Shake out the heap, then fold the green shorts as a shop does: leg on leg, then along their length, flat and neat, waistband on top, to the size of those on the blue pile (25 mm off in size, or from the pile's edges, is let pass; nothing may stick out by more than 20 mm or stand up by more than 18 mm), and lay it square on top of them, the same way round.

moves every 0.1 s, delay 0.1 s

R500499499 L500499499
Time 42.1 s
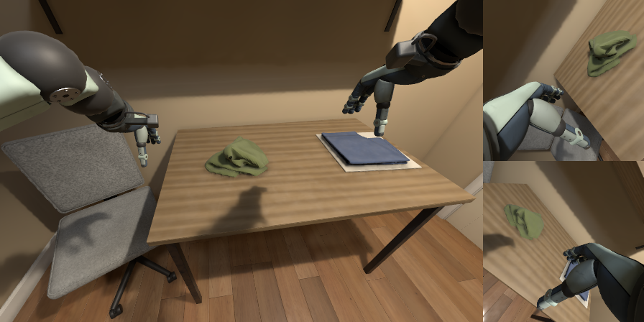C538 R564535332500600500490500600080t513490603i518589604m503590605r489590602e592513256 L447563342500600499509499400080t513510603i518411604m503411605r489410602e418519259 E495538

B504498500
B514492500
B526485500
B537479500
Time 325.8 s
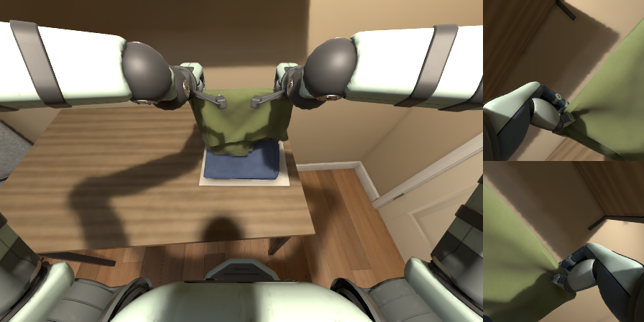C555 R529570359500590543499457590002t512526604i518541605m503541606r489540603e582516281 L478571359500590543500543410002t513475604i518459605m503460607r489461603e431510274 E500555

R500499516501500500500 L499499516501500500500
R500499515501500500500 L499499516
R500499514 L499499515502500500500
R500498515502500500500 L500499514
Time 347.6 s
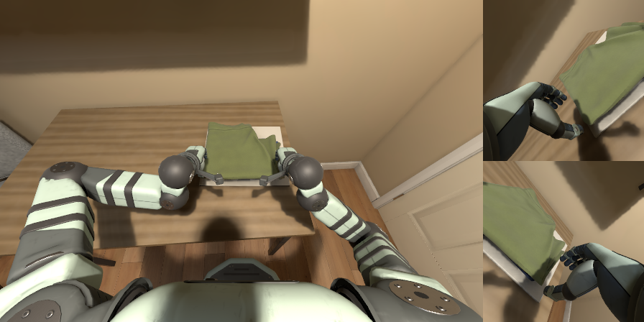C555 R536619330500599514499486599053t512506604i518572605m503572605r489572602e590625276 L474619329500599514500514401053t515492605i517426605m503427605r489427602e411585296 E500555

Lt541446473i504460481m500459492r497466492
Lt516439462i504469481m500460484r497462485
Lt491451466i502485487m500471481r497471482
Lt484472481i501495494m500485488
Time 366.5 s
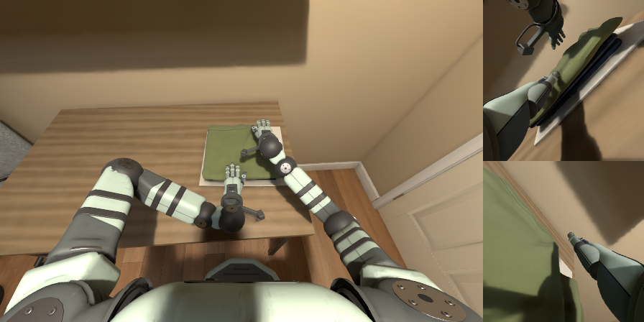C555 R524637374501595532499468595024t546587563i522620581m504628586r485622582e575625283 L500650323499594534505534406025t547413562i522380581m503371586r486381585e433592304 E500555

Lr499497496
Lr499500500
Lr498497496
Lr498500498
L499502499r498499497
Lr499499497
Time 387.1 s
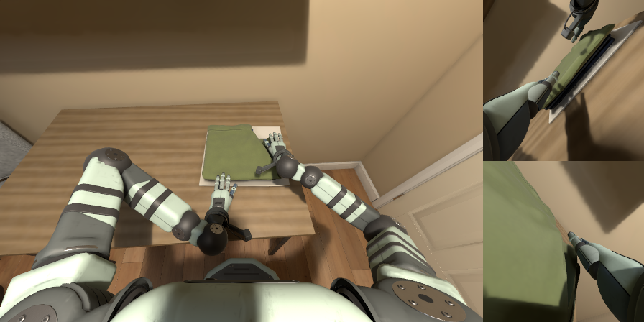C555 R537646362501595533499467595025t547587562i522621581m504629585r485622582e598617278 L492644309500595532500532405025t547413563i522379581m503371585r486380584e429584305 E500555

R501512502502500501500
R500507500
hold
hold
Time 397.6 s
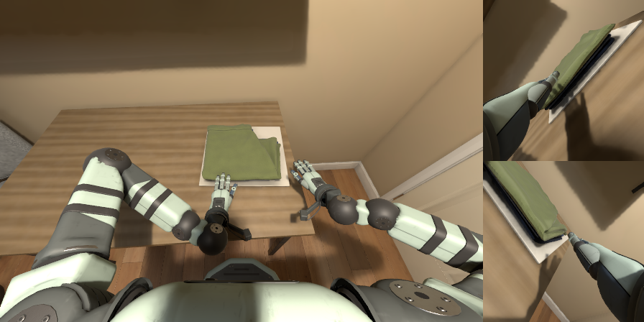C555 R558640323495596528482472594024t546587562i522620582m504627589r485622582e629588252 L491644310500595532500532405025t547413563i522379581m503371585r486380584e427584305 E500555

L480492515
L475491518
L472491518
L471492517
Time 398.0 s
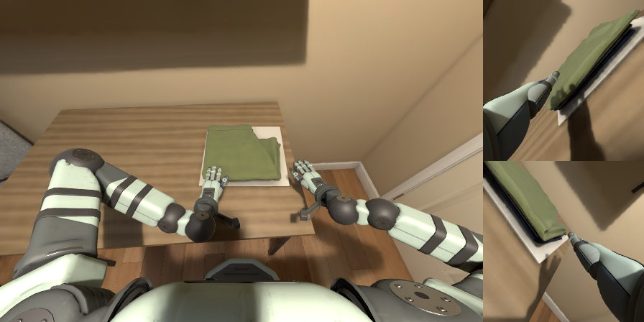C555 R558640323495596528482472594024t546587562i522620582m504627589r485622582e629588252 L481640318500595532500532405025t547413563i522379581m503371585r486380584e413578299 E500555

L471493515500497500500
L469494514501494500500
L469496512501494500500
L468496512501493500500
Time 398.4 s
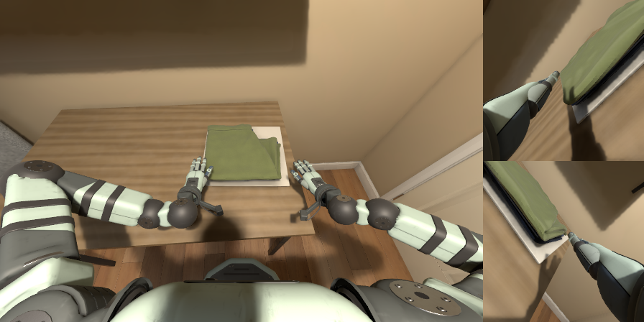C555 R558640323495596528482472594024t546587562i522620582m504627589r485622582e629588252 L468638324498595532506533406025t547413563i522379581m503371585r486380584e400577289 E500555

L467497510501493500500
L467497509501493500500
L473498506501494500500
L481499504501496501500
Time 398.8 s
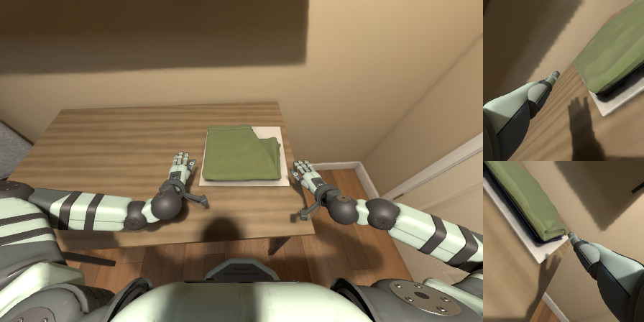C555 R558640323495596528482472594024t546587562i522620582m504627589r485622582e629588252 L454637329495594533516533407025t547413563i522379581m503371585r486380584e392579279 E500555

L490499502
hold
hold
hold
hold
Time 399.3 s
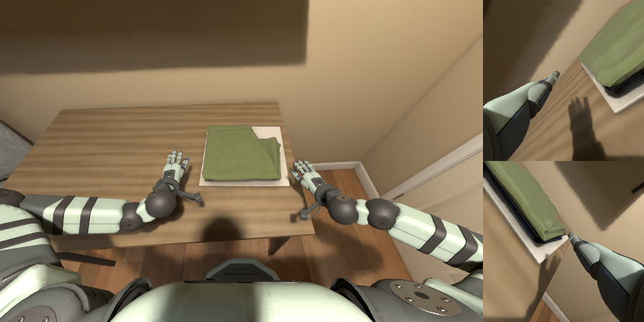C555 R558640323495596528482472594024t546587562i522620582m504627588r485622582e629588252 L452637329493594533517534407025t547413563i522379581m503371585r486380584e391579277 E500555

R500499499
R500496499e499498501 L500496499e500500499
R500490499e499492501 L500490499e500493499
R499483499e499485501 L500484498e500485500
R500477499e499481502 L500478498e500482500
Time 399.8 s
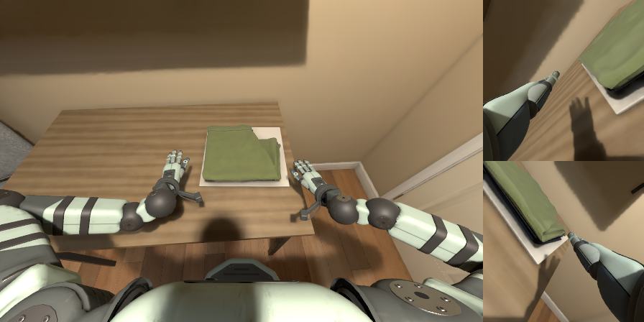C555 R558639323495596528482472594024t546587562i522620582m504627588r485622582e629586252 L452636329493594533517534407025t547413563i522379581m503371585r486380584e391578276 E500555

R500475499e500479504 L500475499e500485499
R500477499e500480503 L500477499e500485499
R500480499e499482502 L500480499e500483500
R500482499e499483501 L500482499e501482501
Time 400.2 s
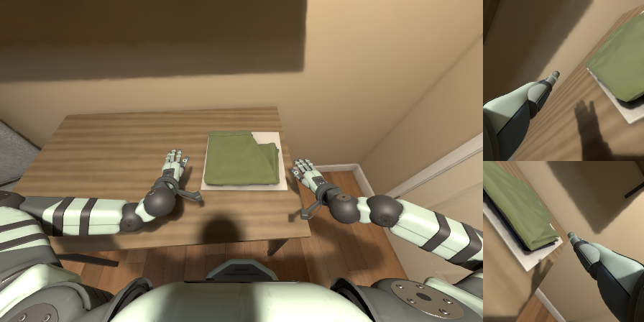C555 R558637323495596528482472594024t546587562i522620582m504627588r485622582e629586253 L452635329493594533517534407025t547413563i522379581m503371585r486380584e390579276 E500555

R500481499e499482501 L500482499e501482501
R500482499e499483501 L500482499e500482500
R500481499e499482501 L500481498e500481500
R500481499e499482501 L500481498e500482500
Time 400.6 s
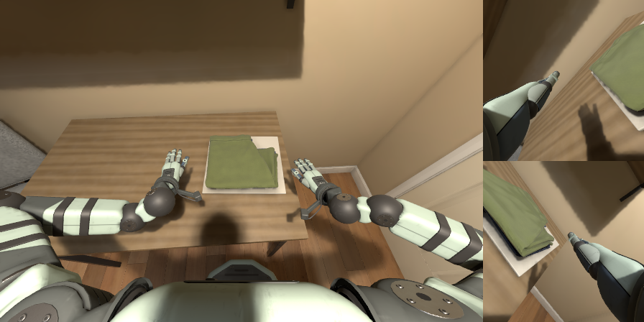C555 R558638323495596527482472594024t546587562i522620582m504627588r485622582e629586253 L452635330493594533517534407025t547413563i522379581m503371585r486380584e390579276 E500555

R500481499e499482501 L500482498e501482500
R500481499e499482501 L500482499e501482501
R500482499e499482501 L500481499e501482501
R500481499e499482501 L500481498e500482500
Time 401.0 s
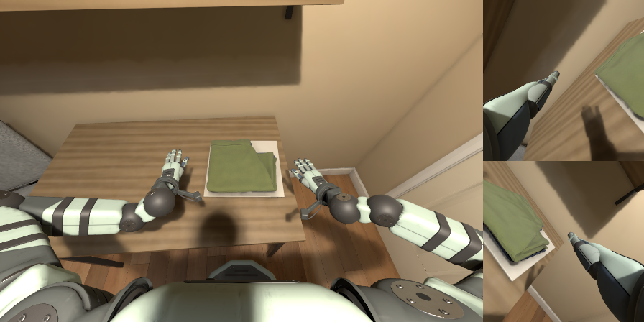C555 R558638323495596527482472594024t546587562i522620582m504627588r485622582e629586253 L452635330493594533517534407025t547413563i522379581m503371585r486380584e390579276 E500555

R500484499e499485500 L500485498e500482501
R499490499e499488498 L500490499e501482502
Rm500502497
hold
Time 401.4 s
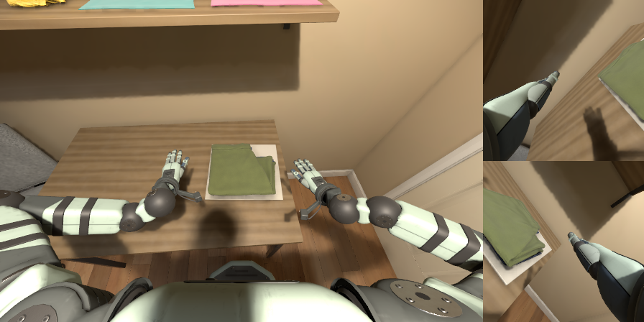C555 R558640323495596527482472594024t546587562i522620582m504627588r485622582e629588252 L452637330493594533517534407025t547413563i522379581m503371585r486380584e391580277 E500555

hold
hold
Rm500502497
Lt501500500i500500499m500500501
Lt513512506i499506506m500504504r500499499
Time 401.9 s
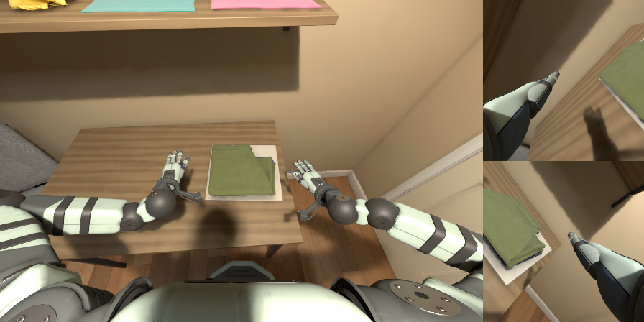C555 R558640323495596528482472594024t546587562i522620582m504627589r485622582e629588252 L452637330493594533517534407025t547413563i522379581m503371585r486380584e391580276 E500555

Lt519535522i497516515m500513511r501504504
Lt505559535i496523517m500526516r502516512
Lt471575536i497522514m500528514r503520514
Lt453565522i498516509m500525509r503522512
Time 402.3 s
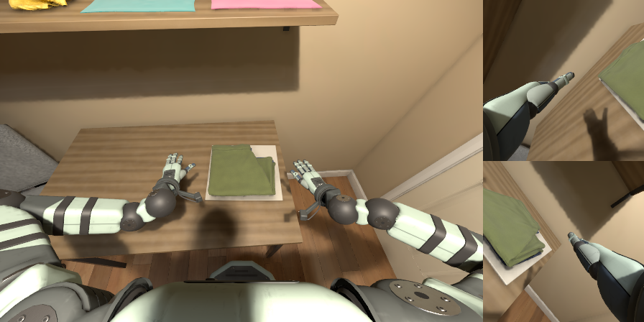C555 R558640323495596528482472594024t546587562i522620582m504627589r485622582e629588252 L452637330493594533517534407048t563455590i519399598m504391600r487390593e391580276 E500555

Lt460538507r502516507
Lt480521497m500507501
Lt490509497
Lt494505498
